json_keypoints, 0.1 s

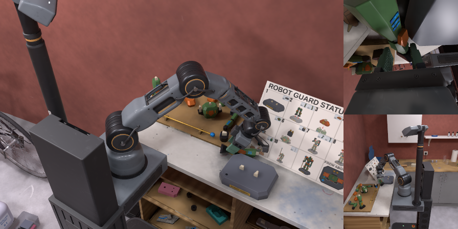R 387 -285 48, -16 46 -87, -95 -30 2, 43. Base. Camera -615 -714 1121, 62 45 -64, 56 -83 -4
{"arm": {"points": [406.3, -340.4, 152.2, 417.0, -275.3, 47.2, 357.2, -293.9, 48.2]}, "base": [0.0, 0.0, 0.000]}

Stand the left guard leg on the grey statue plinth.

{"arm": {"points": [405.5, -338.3, 147.1, 416.3, -273.2, 42.1, 356.4, -291.8, 43.2]}, "base": [0.1, 0.0, 0.000]}
